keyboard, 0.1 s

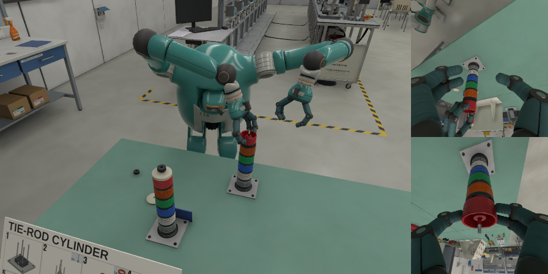R 154 517 798, 37 90 -23, 50 2 86, 49, tips 0 -34 133, 12 31 132, -12 32 133. L 323 509 899, -26 94 -22, 64 0 -77, 55, tips 0 36 134, 12 -36 135, -12 -35 135. Base. Camera 746, 0 54 84, 100 -1 0

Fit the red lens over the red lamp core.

R> f1 x15
